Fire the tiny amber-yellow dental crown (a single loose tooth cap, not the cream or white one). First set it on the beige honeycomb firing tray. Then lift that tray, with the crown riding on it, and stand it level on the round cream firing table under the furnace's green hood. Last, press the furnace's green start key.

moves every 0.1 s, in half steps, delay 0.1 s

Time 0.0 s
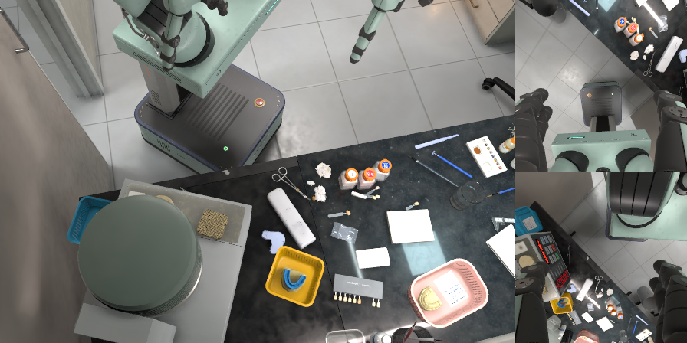C569 R475699407500600500554500584152t500408677i515590678m485590678e398643449 L578709422500600500446500416152t500592677i515409678m485409678e546640505

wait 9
R502502500500502500500
R510510494500514500500t500504500i500497500m500497500
R520520486500530500500t500507500i500493500m500493500
R534534477500546500500t500510500i500490500m500490500
R544544471500560500500t500510500i500490500m500490500
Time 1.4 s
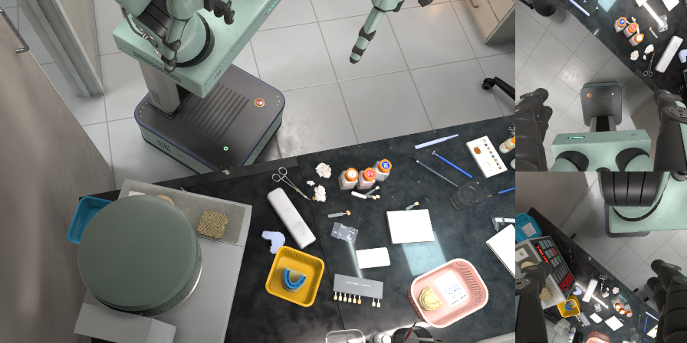C569 R478702405500600500566500575149t500414677i515585679m485585679e401642448 L578709422500600500446500416152t500592677i515409678m485409678e546640505

R547548465500568500500t500509500i500490500m500490500
R549550465500572498500t500507500i500490500m500490500
R549550465498572498500t500506499i500490499m500490499
R549548465498570498500t500506499i500490499m500490499
R549548465498570498500t500506500i500489500m500489500
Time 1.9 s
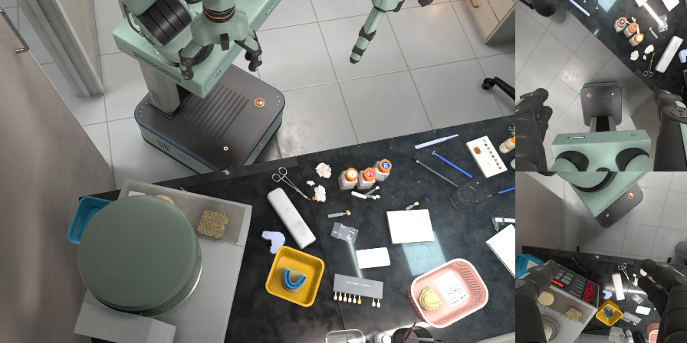C569 R491715396499600501598501521120t500427677i515569678m485569678e415635443 L578709422500600500446500416152t500592677i515409678m485409678e546640505

R547550467498570498500t500507500i500489500m500489500
R547548467498568498500t500508500i500489500m500489500
R547548467500568498500t500509500i500488500m500488500
R547546467500566498500t500509500i500488499m500488499
R545546467498564498500t500509500i500488494m500488494
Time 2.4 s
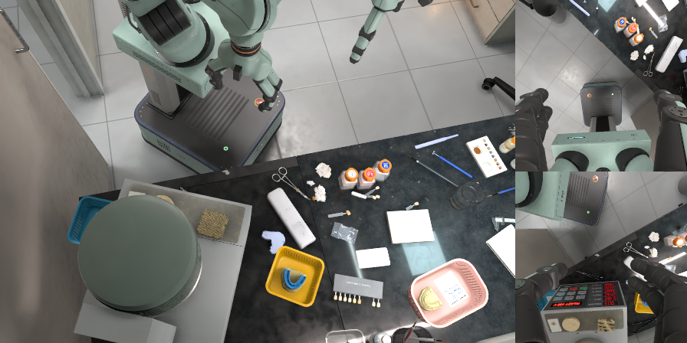C569 R504728387499600501591501459092t500438677i515552678m485552678e429632429 L578709422500600500446500416152t500592677i515409678m485409678e546640505

R544544469498564498500t500509500i500489489m500489489
R544544471498562496500t500509500i500489485m500489485
R544542471496560496500t500509498i500490488m500490488
R542542471494558498500t500510492i500490493m500490493
R542540471494558496500t500511487i500490497m500490497
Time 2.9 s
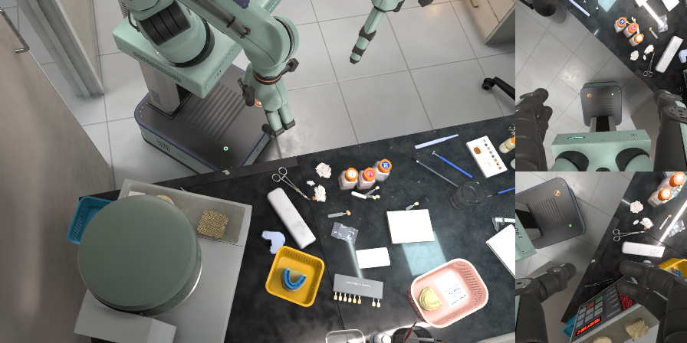C569 R515740379500600499554500416059t500452676i515533662m485533662e440634412 L578709422500600500446500416152t500592677i515409678m485409678e546640505

R542540473492556496500t500511484i500490499m500490499
R542542473492556496500t500510489i500494499m500494499
R542542471492558496500t500509495i500495500m500495500
R542542471492558496500t500507499i500496500m500496500
R544544471492560496500t500506500
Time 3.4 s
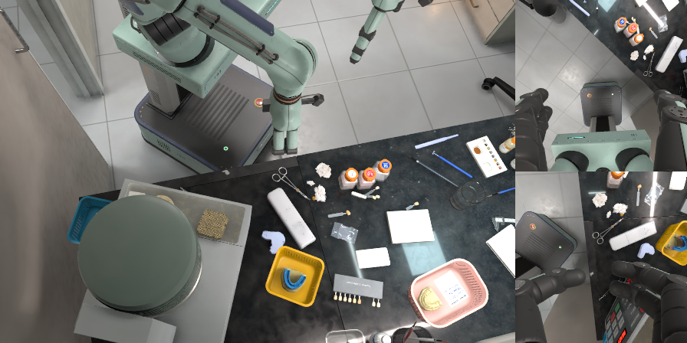C569 R527752371500600493504493400032t500469659i515523660m485523660e450639397 L578709422500600500446500416152t500592677i515409678m485409678e546640505

R546546471492562496500t500505500
R549550467492564496500t500506500i500499500
R553556463490566496500t500505500
R555562463490568496500t500500499
R555564465490570496500t500503498i500497499m500497499
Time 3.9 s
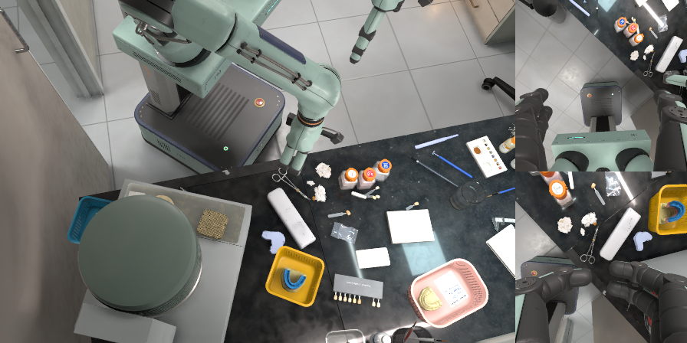C569 R540766362496599487447487416021t500477659i515520660m485520660e466648385 L578709422500600500446500416152t500592677i515409678m485409678e546640505

R551564467490572496500t500502500i500499500m500499500
R544566469490572494500t500503499i500498499m500498499
R538564473490574494500t500501501i500502501m500501501
R530562480490576496500i500501501
R522556486490570496500e552542489
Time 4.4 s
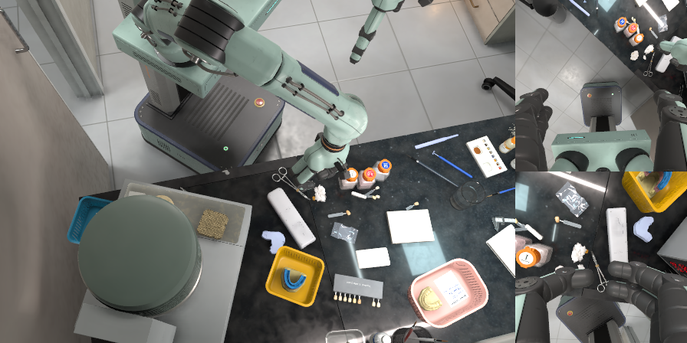C569 R552783354489598484406484469018t500479658i515519660m485519660e487661378 L578709422500600500446500416152t500592677i515409678m485409678e546640505

R512538494492546496500
R504522498496526498500
R502514500498518498500
R502514498498516498500
R502516498498516498500
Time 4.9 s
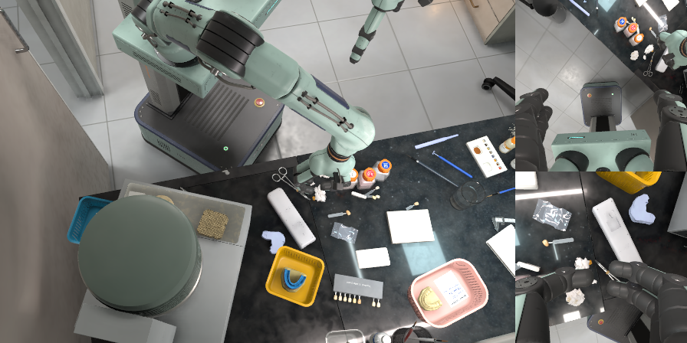C569 R554792352485598484401485503018t500479659i515520661m485519660e496668376 L578709422500600500446500416152t500592677i515409678m485409678e546640505

R502516500498516500500
R502518502498516500500e526502516
R500518502498516500500e543490541
R502518498498520498500e553488555
R504524498496526498500e561496559
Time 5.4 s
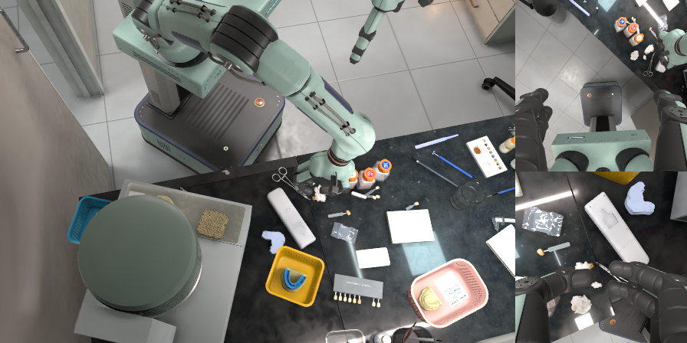C569 R554797352483597485403485519018t500479659i515520661m485519660e502669380 L578710422500600500446500416152t500592677i515409678m485409678e546640505

R504530496496528498500e565506559
R504534496496528498500e563514555
R504536498496524498500e555522541
R504542498496518500500e546528527
R502540498498510500500e534528517
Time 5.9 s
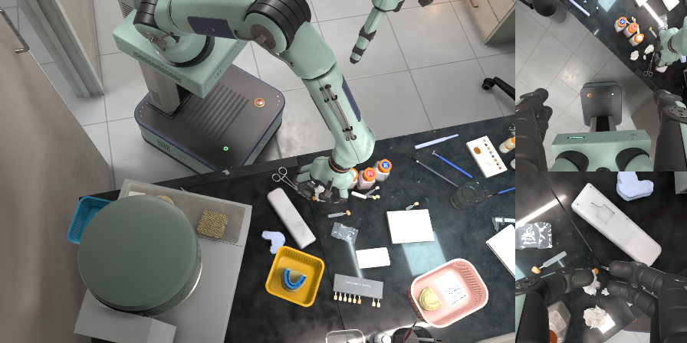C569 R555805351481597486410488542018t500479659i515520661m485519660e518671394 L578709422500600500446500416152t500592677i515409678m485409678e546640505

R500532500e522522510
R498516502e510510506
Re504502502
R500502500
hold
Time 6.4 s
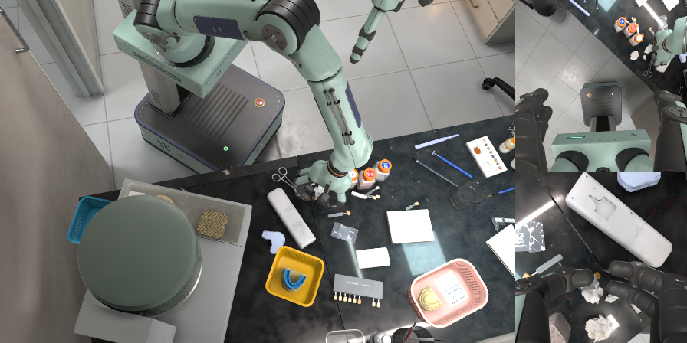C569 R555811351480597486411488544018t500479659i515520661m485519660e523676397 L578709422500600500446500416152t500592677i515409678m485409678e546640505

R500500500
R500500500500504500500
R500506500500508500500e508508506
R500510500500510500500e514512508
R502510500500510500500e514512508
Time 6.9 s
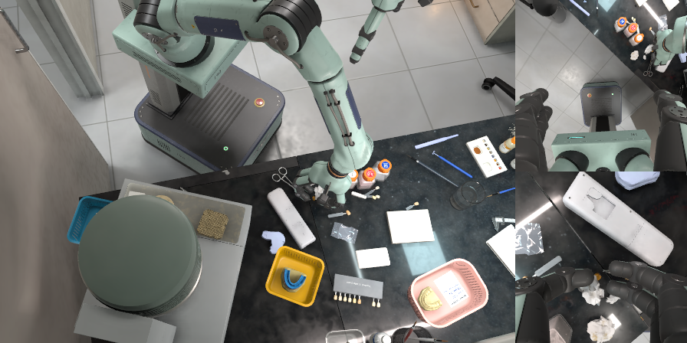C569 R555812351480597487413488548018t500479659i515520661m485519660e524676397 L578710422500600500446500416152t500592677i515409678m485409678e546640505

R500508498500510500500e512512506
R500510500500508500500e512512508
R500510498e512510508
R500512500e512510508
R500510500e510510508
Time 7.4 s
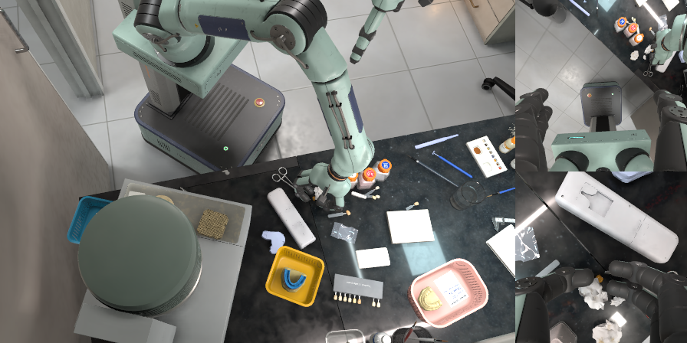C569 R555815351479597488416488553018t500479659i515520661m485519660e528679399 L578709422500600500446500416152t500592677i515409678m485409678e546640505

R500508500e510508508
R500506500e508506508
R500506500e510508508
R498508500e510508508
R500506502e508506508
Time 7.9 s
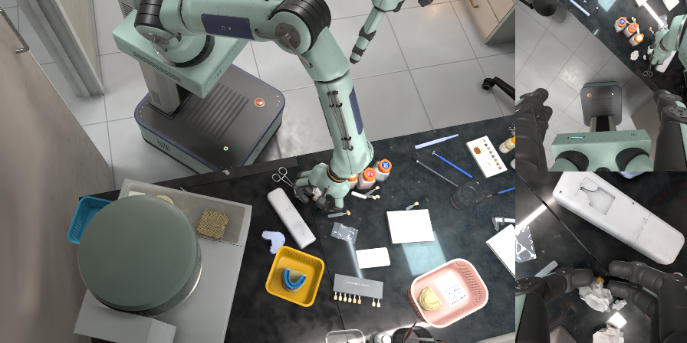C569 R555817351479597488416488553018t500479658i515520661m485519660e530682401 L578709422500600500446500416152t500592677i515409678m485409678e546640505

R500500500e498500496
hold
hold
R500500502
hold
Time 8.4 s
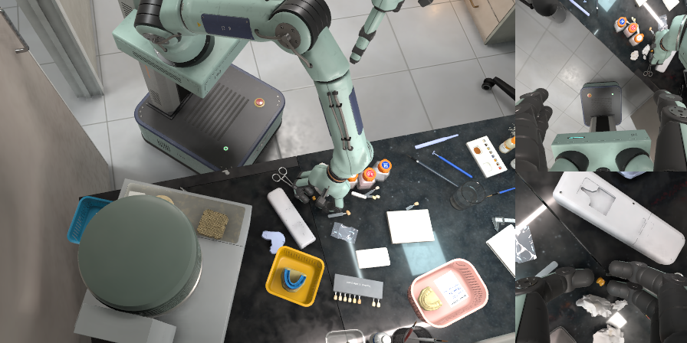C569 R555817351479597488416488553018t500479658i515520661m485519660e530682401 L578710422500600500446500416152t500592677i515409678m485409678e546640505

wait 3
Rt500503500i500496499m500497499
Rt500505500i500494500m500495500
Rm500495500
Rt500504500i500495500m500495500
Rt500503500
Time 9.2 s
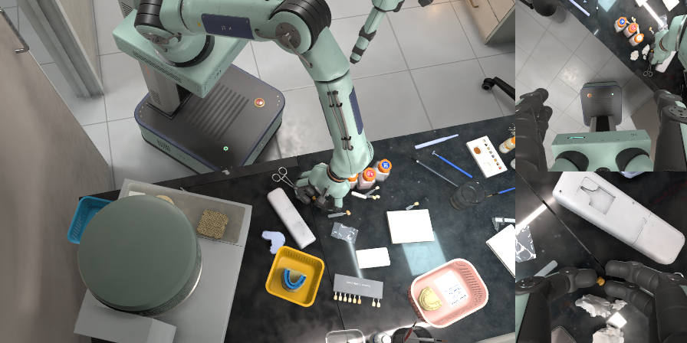C569 R555817351479597488416488553009t500483658i515514660m485515660e530682401 L578709422500600500446500416152t500592677i515409678m485409678e546640505

Rt500500499i500498499m500499499
Rt500501499i500498499m500498499
Rt500501499i500498499
hold
Rt500500501i500501501m500500501
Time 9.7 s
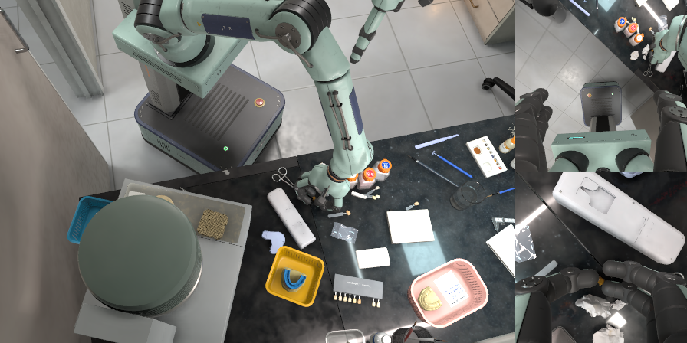C569 R555817351479597488416488553004t500485658i515511659m485512659e530682401 L578710422500600500446500416152t500592677i515409678m485409678e546640505

Ri500500501
Rt500502500i500499500m500499500
Ri500499499
R500498500i500498499
R500496500
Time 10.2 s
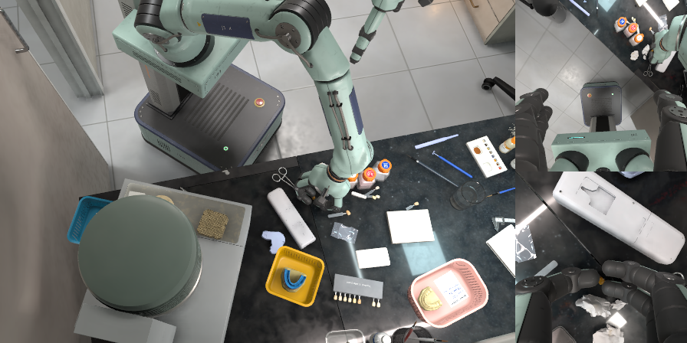C569 R555817351479597488416488553003t500486658i515510659m485512660e530682401 L578710422500600500446500416152t500592677i515409678m485409678e546640505

R498492500i500499500e504498510
R498488500t500499500e504496514
R500480502t500501500e504492516
R500468500e500484520
R498450498e498474530
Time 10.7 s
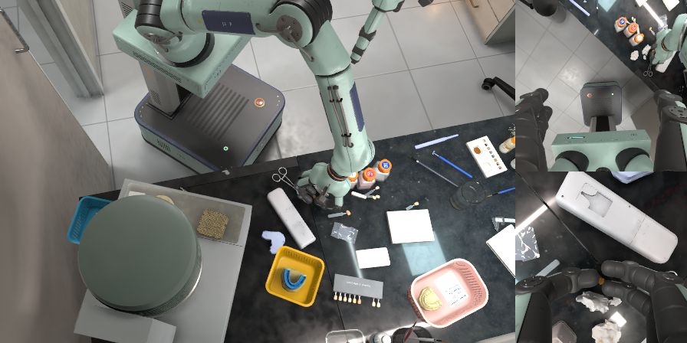C569 R555813351479597488416488553002t500486658i515509659m485512660e531680404 L578709422500600500446500416152t500592677i515409678m485409678e546640505

R492428496m500498499e491462534
R482412492502498500500e472446526
R464406483502490502500e454434511
R448408473500482502500
R435414469500480502500
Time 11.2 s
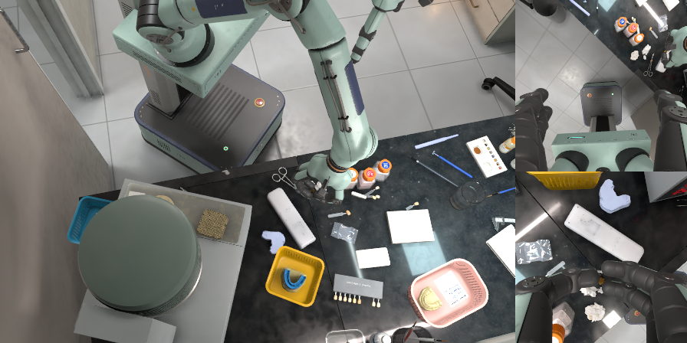C569 R550792348480597488414488549002t500487658i515509659m485512660e525668410 L578709422500600500446500416152t500592677i515409678m485409678e546640505

R431418469500480500500
R431418467500478500500
R431420467500480502500
R429420467500482502500
R429422465500482502500
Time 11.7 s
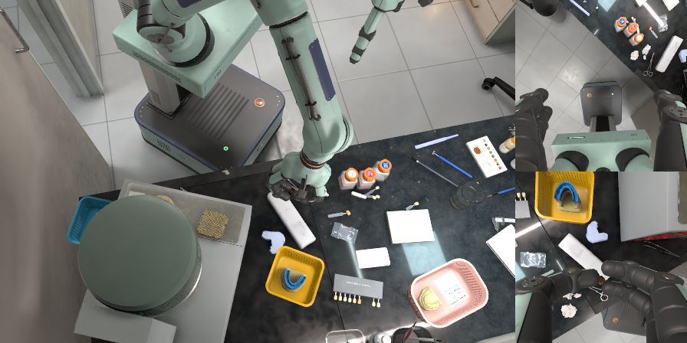C569 R532770339483597484406489531002t500487658i515509659m485512660e505650409 L578710422500600500446500416152t500592677i515409678m485409678e546640505

R425426463500482502500
R421434461500482502500
R413444461500478502500
R409460457500476502500
R403482456500474502500
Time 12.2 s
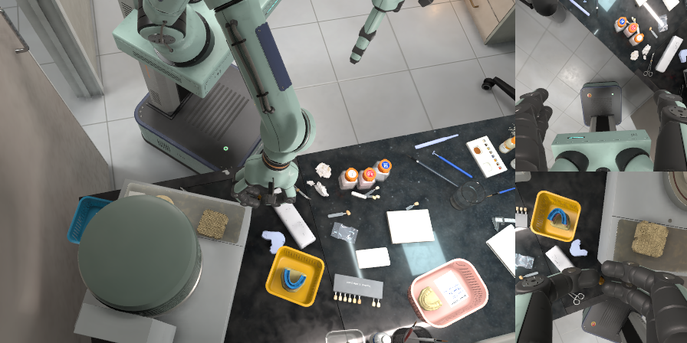C569 R510752329486597481401488513002t500487658i515509659m485512660e482639407 L578710422500600500446500416152t500592677i515409678m485409678e546640505

R407504457500476500500
R417518461500480500500
R431526469500486502500
R448530475500490502500
R466528479498494500500
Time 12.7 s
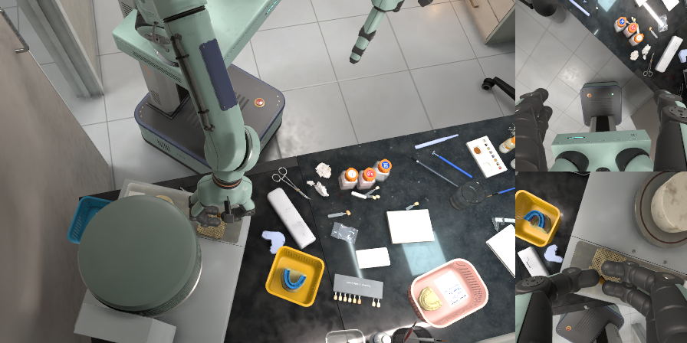C569 R488755319489597479401488494002t500487658i515509659m485512660e466638402 L578709422500600500446500416152t500592677i515409678m485409678e546640505

R480522486
R488516492
hold
hold
hold
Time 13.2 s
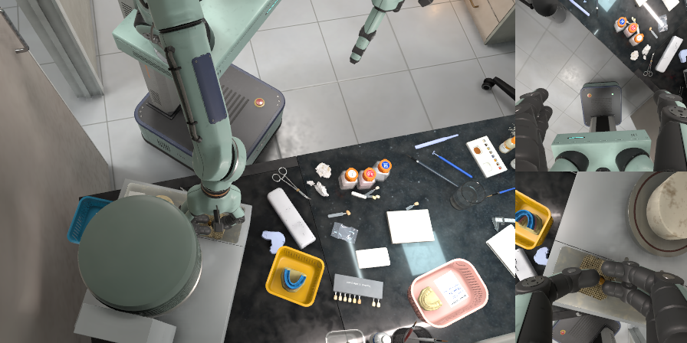C569 R484760316490597478401488493002t500487658i515509659m485512660e466639399 L578710422500600500446500416152t500592677i515409678m485409678e546640505

hold
R506504502
R512508504
R510512502
R506510500
R502508500
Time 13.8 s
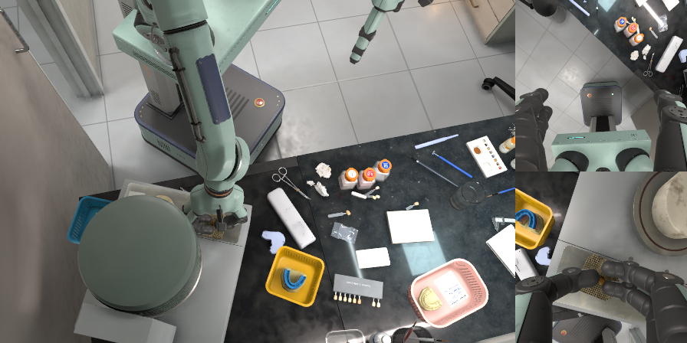C569 R486761317490597478401488493002t500487658i515509659m485512660e468640398 L578710422500600500446500416152t500592677i515409678m485409678e546640505

hold
Rm500499500
R500500500t500499500m500501500
Ri500501500
Rt500498500i500502500m500502500
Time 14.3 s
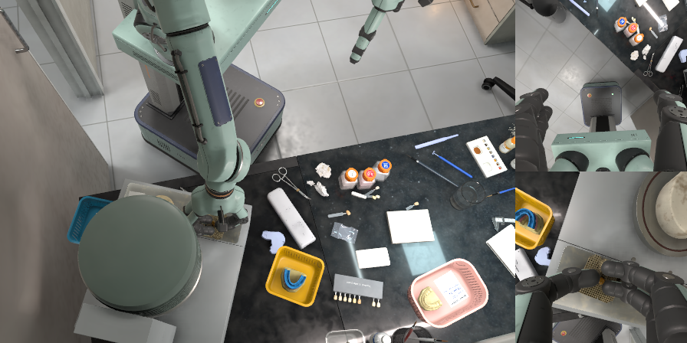C569 R486762317490597478401488493002t500487658i515509659m485512660e469640398 L578709422500600500446500416152t500592677i515409678m485409678e546640505

Rt500498500
Rt500496500i500504500m500504500
Rt500496500i500504500m500504500
Ri500504500
Ri500504500
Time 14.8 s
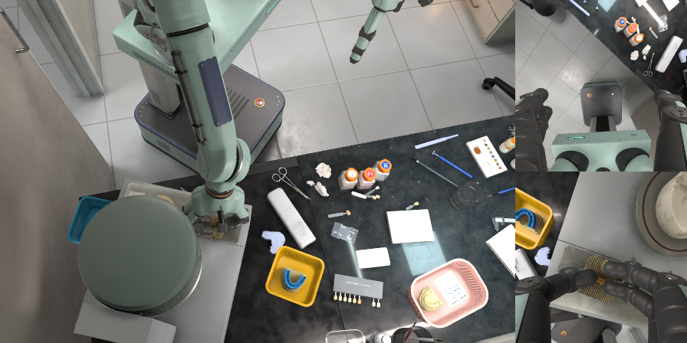C569 R486762316490597478401488493010t500482659i515513659m485516660e469640398 L578710422500600500446500416152t500592677i515409678m485409678e546640505

R500498502i500503501
R500486502t500497500i500506501m500504500
R502474504t500494500i500507501m500506500
R502468506i500506500
R502470508
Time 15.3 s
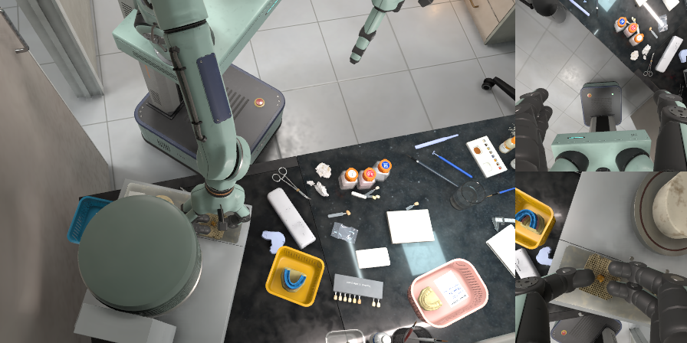C569 R486760317490597478401488493019t500479658i515520660m485520660e467639399 L578710422500600500446500416152t500592677i515409678m485409678e546640505

R500482504
hold
hold
Rt500499501i500501501
Rt500492508i500508507m500508507
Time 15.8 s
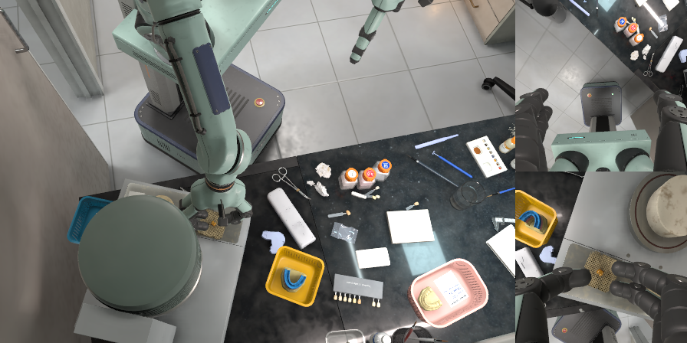C569 R487756318490597478401488493026t500475658i515523660m485523660e465638401 L578710422500600500446500416152t500592677i515409678m485409678e546640505

Rt500473518i500529518m500529518
Rt500455519i500552518m500552519
Rt500445510i500557510m500557510
Rt500460502
Rt500478497
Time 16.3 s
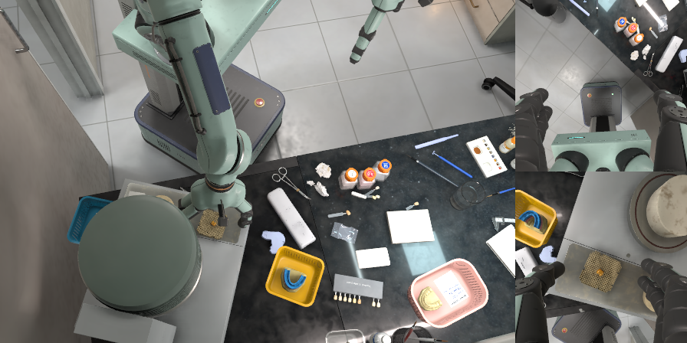C569 R487756318490597478401488493134t500423680i515580680m485579681e465638401 L578709422500600500446500416152t500592677i515409678m485409678e546640505

Rt500491497i500506498m500506498
Ri500502499
Rt500501499i500499499m500500499
R500498502494502502500t500505500i500495500m500495500
R502498506486502502500t500509500i500492500m500492500e492492516
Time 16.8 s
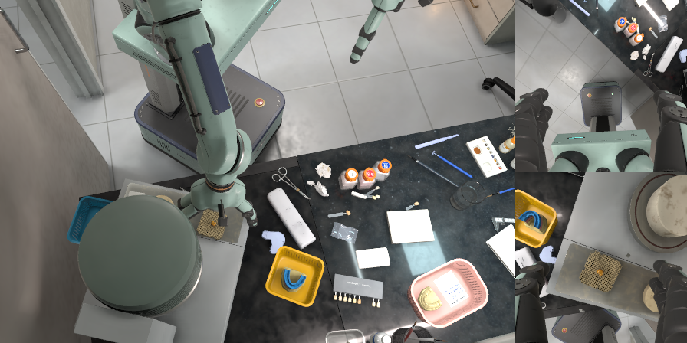C569 R486756318489597478401488493152t500410676i515589678m485589678e465638401 L578709422500600500446500416152t500592677i515409678m485409678e546640505

R502498510478504504500t500510500i500491500m500490500e488490522
R502498512474506504500t500510500i500490500m500490500e498488530
R504500510472506506500t500509500i500490500m500490500e523488538
R504500510470504506500t500507500i500489500m500489500e551490547
R504500510470504506500t500505500i500489500m500489500e573494555
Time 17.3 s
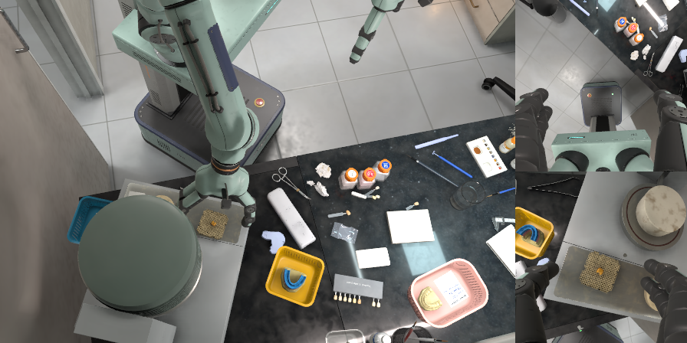C569 R487755320484589458401483500127t500425677i515574678m485574678e465635408 L578709422500600500446500416152t500592677i515409678m485409678e546640505

R502500510474506504500t500505500i500489500m500489500
R502500508476506504500t500506500i500489500m500489500
R502502508478504504500t500507500i500489500m500488500
R502502508480504504500t500508500i500488500m500488500e621536566
R500500506484504504500t500509500i500488500m500488500e619548564
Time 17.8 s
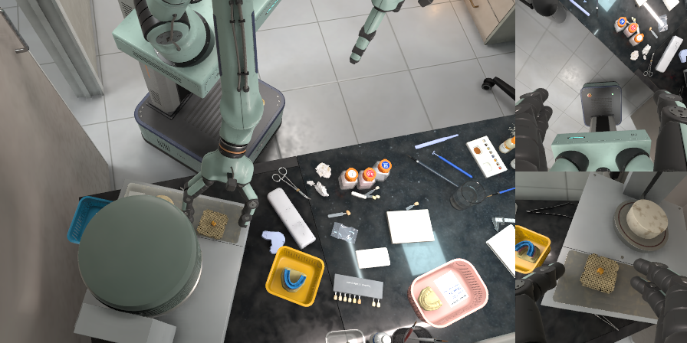C569 R488755321479577440402480508101t500434677i515557678m485557678e488637423 L578710422500600500446500416152t500592677i515409678m485409678e546640505

R500502504484504504500t500509500i500490500m500495500
R502502502484504502500t500509500i500495500m500495500
R500502504484504502500t500509500i500497500m500497500
R500500502482502504500t500509500
R500502504480502504500t500501500i500497500
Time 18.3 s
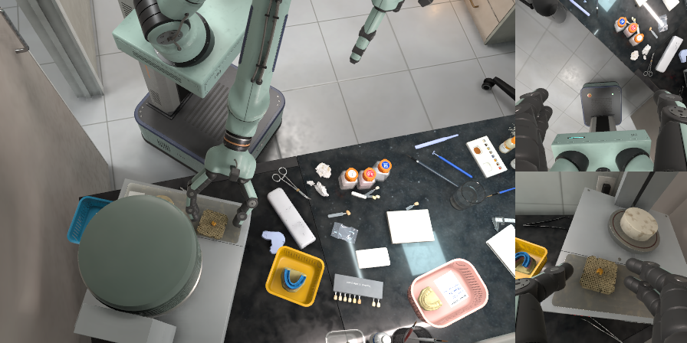C569 R488755322475567430403479515077t500447677i515547678m485547678e516651438 L578709422500600500446500416152t500592677i515409678m485409678e546640505

R502504504480504504500t500500499i500499500
R500504504478504504500t500502500m500499500
R502504502476504504500t500503500i500499500m500498500
R502504504476504504500t500503500i500498500
R502506504474504504500i500501500m500499500
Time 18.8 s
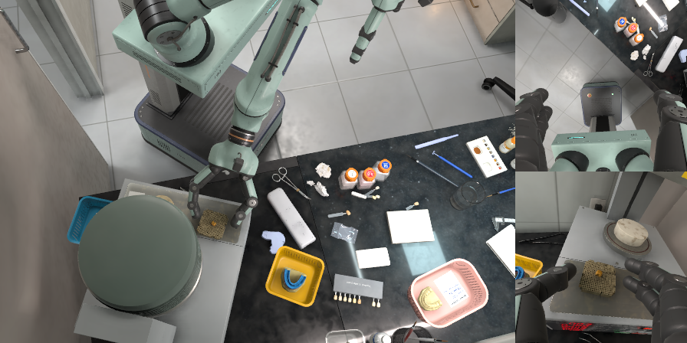C569 R488756323470550419405479522072t500451677i515545678m485546678e538677451 L578709422500600500446500416152t500592677i515409678m485409678e546640505

R500506502474506506500t500502500i500501500
R498506502476506506500m500501500
R500506502478504504500t500501500
R500506502480502502500
R500506500484502502500
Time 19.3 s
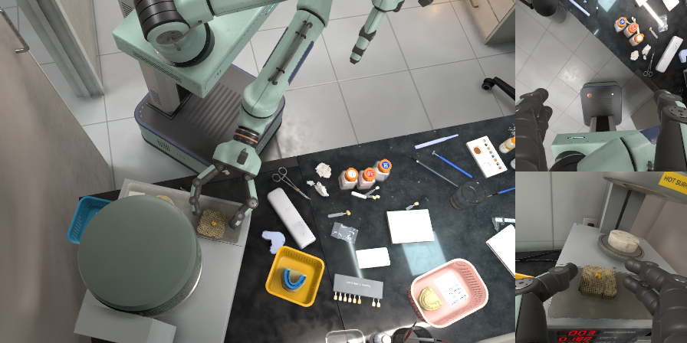C569 R488757323465530411407481531070t500453677i515545678m485546678e549707461 L578709422500600500446500416152t500592677i515409678m485409678e546640505

R500504500492502502500
hold
hold
R500512502498500500500
R500522502
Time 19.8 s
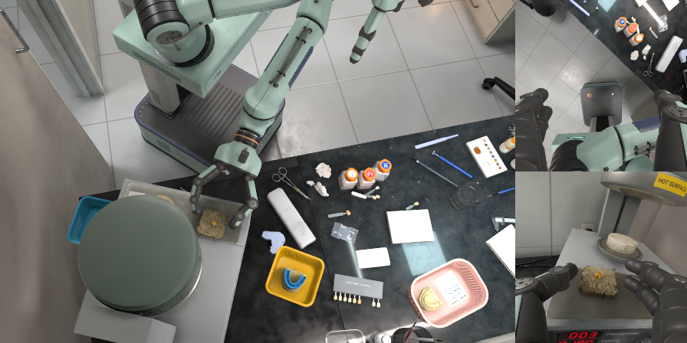C569 R488757323463525410407482533070t500453677i515545678m485546678e550717463 L578709422500600500446500416152t500592677i515409678m485409678e546640505

R498524500
R498520500
hold
hold
Rt500503500i500496500m500496500
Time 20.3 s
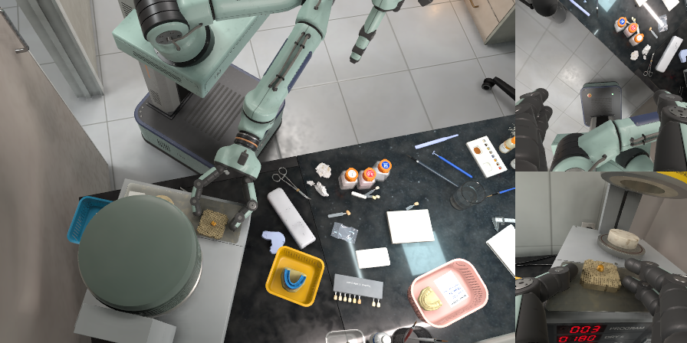C569 R488761323464523410407483533070t500453676i515545678m485546678e550723464 L578709422500600500446500416152t500592677i515409678m485409678e546640505

Rt500507500i500493500m500493500
Rt500510500i500490500m500490500
Rt500503500i500498500m500498500
Rt500508499i500494499m500493499
R498504500t500512497i500492498m500490498
Rt500514497i500490498m500488498
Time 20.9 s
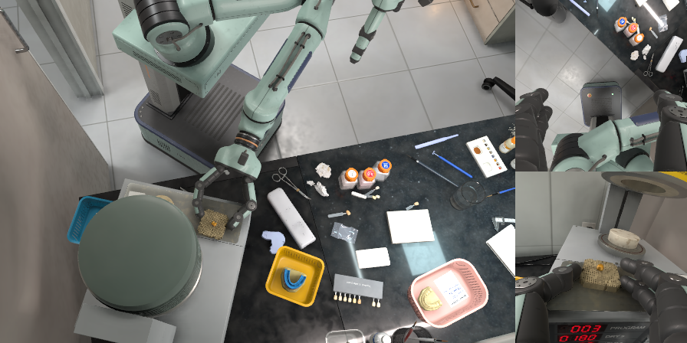C569 R488761323464524410407483533058t500459677i515538678m485540678e550723464 L578709422500600500446500416152t500592677i515409678m485409678e546640505

Rt500514497i500491498m500486497
Rm500485497
Rt500513497m500484497
Ri500498500
R498498500
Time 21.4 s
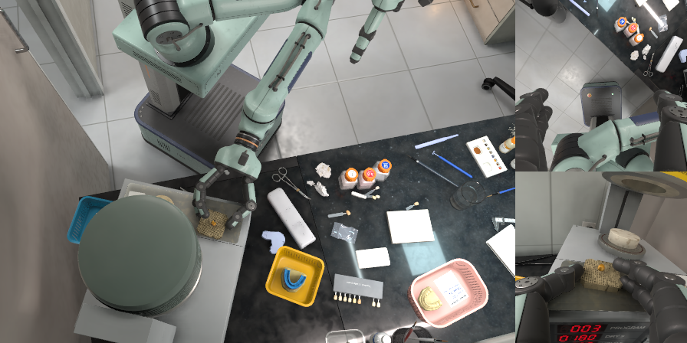C569 R488762323464524410407482533048t500462676i515526676m485540678e550723464 L578709422500600500446500416152t500592677i515409678m485409678e546640505

R496490498500502502500
R494478494500504502500e500468490
R492464490500506500500e500452486
R484456482502508500500e500448476
R474454470502510502500e499450458
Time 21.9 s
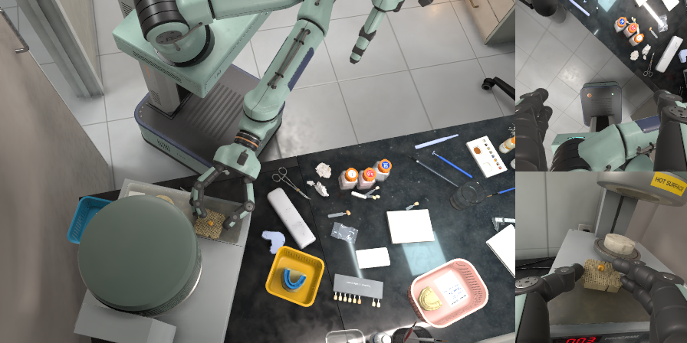C569 R486756322460524411408482536048t500463676i515525676m485540678e550717462 L578709422500600500446500416152t500592677i515409678m485409678e546640505

R463458459500510502500e499454438
R453466451498510500500
R449476447500512500500
R449488445500512500500
R453496445500510502500
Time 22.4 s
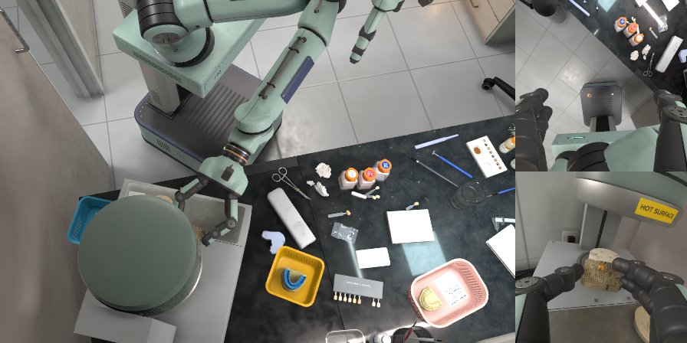C569 R475747310451525416413481545048t500463676i515525676m485540678e550706445 L578709422500600500446500416152t500592677i515409678m485409678e546640505

R459502449
R465504455
R471504460498500500500
R477504464
R482506470
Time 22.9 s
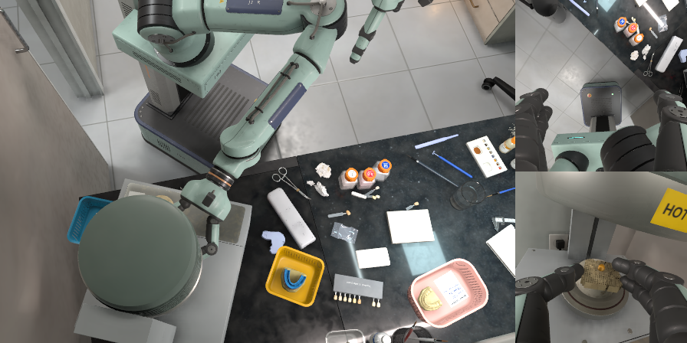C569 R465748297448524418415480548048t500463676i515525676m485540678e548706426 L578709422500600500446500416152t500592677i515409678m485409678e546640505

R488504478
R490502484
R494500490
hold
hold
